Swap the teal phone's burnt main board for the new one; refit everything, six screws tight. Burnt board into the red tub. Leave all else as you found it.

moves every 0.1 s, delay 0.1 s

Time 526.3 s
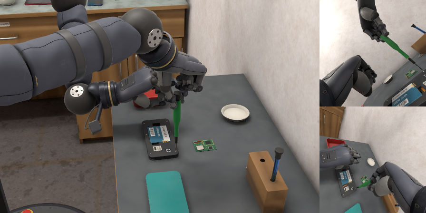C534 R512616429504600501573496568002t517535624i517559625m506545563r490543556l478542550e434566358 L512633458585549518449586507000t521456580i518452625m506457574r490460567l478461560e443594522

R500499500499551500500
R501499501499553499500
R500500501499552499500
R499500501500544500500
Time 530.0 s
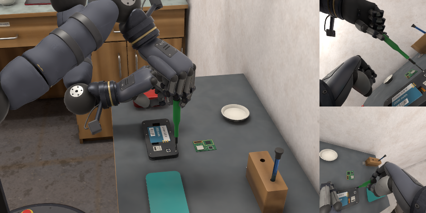C534 R511616429503600496588496453002t517535624i517559625m506545563r490543556l478542550e430591390 L512633458585549518449586507000t521456580i518452625m506457574r490460567l478461560e443594522

R500502500
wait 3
R500502500
hold
R499503500
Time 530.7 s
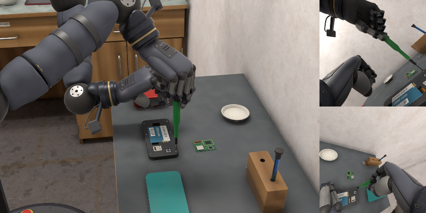C534 R511617429503600496588496453002t517535624i517559625m506545563r490543556l478542550e430591390 L512633458585549518449586507000t521456580i518452625m506457574r490460567l478461560e443594522

R499503500500499501500
R499503500500493501500
R500503499500486500500
R500503499500476500500
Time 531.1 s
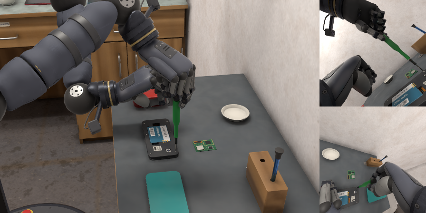C534 R511617429503600496591496459002t517535624i517559625m506545563r490543556l478542550e430590389 L512633458585549518449586507000t521456580i518452625m506457574r490460567l478461560e443594521

R500503498500469500500e495483463
R500503498500466501500
R500503498500466501500
R500503499501472500500
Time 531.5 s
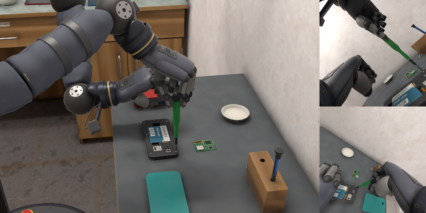C534 R511617429504600497600496508002t517535624i517559625m506545563r490543556l478542550e428582372 L512633458585549518449586507000t521456580i518452625m506457574r490460567l478461560e443594522

R500503499501480500500
R500503500500489500500
hold
hold
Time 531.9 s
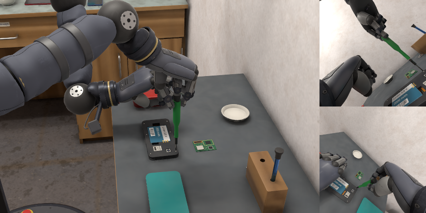C534 R512617429505600498596495527002t517535624i517559625m506545563r490543556l478542550e428578367 L512633458585549518449586507000t521456580i518452625m506457574r490460567l478461560e443594522

hold
R500503499500493501500
R500503499500484501500
R500503499500475501500
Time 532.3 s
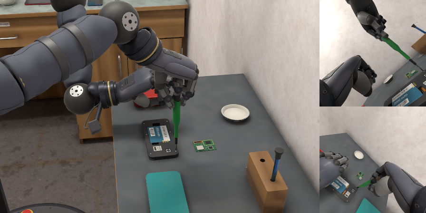C534 R512617429505600499594496534002t517535624i517559625m506545563r490543556l478542550e428577366 L512633458585549518449586507000t521456580i518452625m506457574r490460567l478461560e443594522

R500503499500469501500
R501503498500466501500
R501503499501467500500
R501503499501473500500
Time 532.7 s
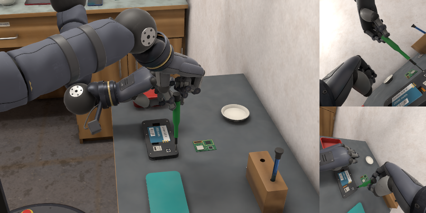C534 R512617429505600501570496571002t517535624i517559625m506545563r490543556l478542550e433568360 L512633458585549518449586507000t521456580i518452625m506457574r490460567l478461560e443594522

R501503500500480500500
R500503500500488500500
hold
hold
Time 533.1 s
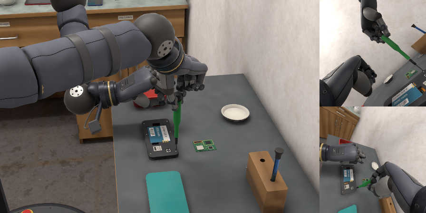C534 R512617429505600502550495586002t517535624i517559625m506545563r490543556l478542550e437564359 L512633458585549518449586507000t521456580i518452625m506457574r490460567l478461560e443594522

hold
R500503499500493501500
R500503499500485501500
R501503500500476500500
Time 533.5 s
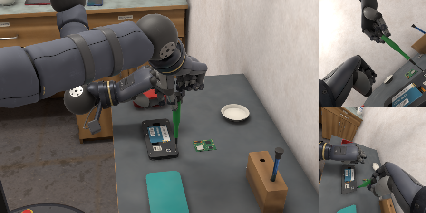C534 R512617429504600503541495591002t517535624i517559625m506545563r490543556l478542550e439564359 L512633458585549518449586507000t521456580i518452625m506457574r490460567l478461560e443594522

R501503500499469500500
R500503500499466501500
R500503501500466501500
R500503501500472500500
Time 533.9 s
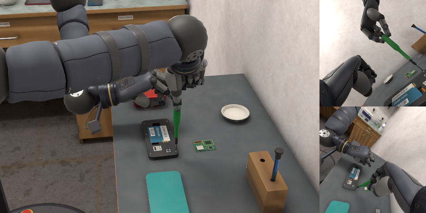C534 R512617429503600504501496600002t517535624i517559625m506545563r490543556l478542550e445563363 L512633458585549518449586507000t521456580i518452625m506457574r490460567l478461560e443594522

R500503500500479500500
R500503499500488501500
R500503499
hold
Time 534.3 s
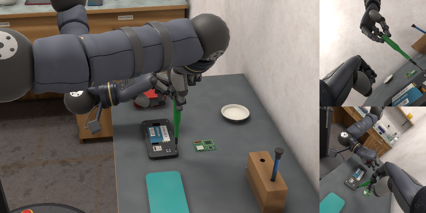C534 R512617430502600505476496597002t517535624i517559625m506545563r490543556l478542550e452563368 L512633458585549518449586507000t521456580i518452625m506457574r490460567l478461560e443594522

hold
R500503500500493500500
R500503500500485500500
R500503500499476500500
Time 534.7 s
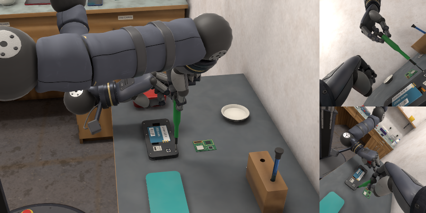C534 R512617430501600505466495594002t517535624i517559625m506545563r490543556l478542550e454563371 L512633458585549518449586507000t521456580i518452625m506457574r490460567l478461560e443594522

R500503501499469500500
R500503501500466500500e526490524
R500503501500466500500
R500503500499472500500
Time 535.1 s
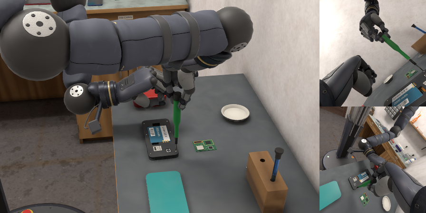C534 R512617430500600505427496569002t517535624i517559625m506545563r490543556l478542550e465559380 L512633458585549518449586507000t521456580i518452625m506457574r490460567l478461560e443594522

R500503500499479501500
R500503499500489501500
R500503499500496500500
hold
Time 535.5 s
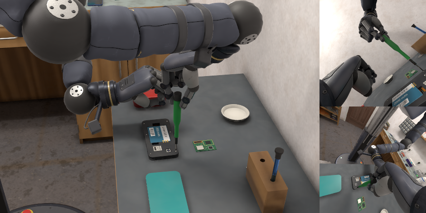C534 R512617430498600505415496553002t517535624i517559625m506545563r490543556l478542550e468558384 L512633458585549518449586507000t521456580i518452625m506457574r490460567l478461560e443594521

hold
R500502500
R500501500
R500500500
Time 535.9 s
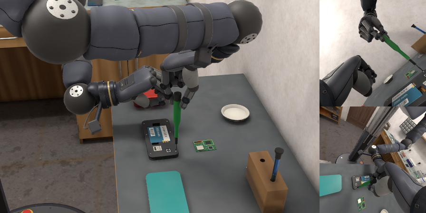C534 R512617430498600505415496553002t517535624i517559625m506545563r490543556l478542550e468558384 L512633458585549518449586507000t521456580i518452625m506457574r490460567l478461560e443594521

R500499499
hold
hold
hold
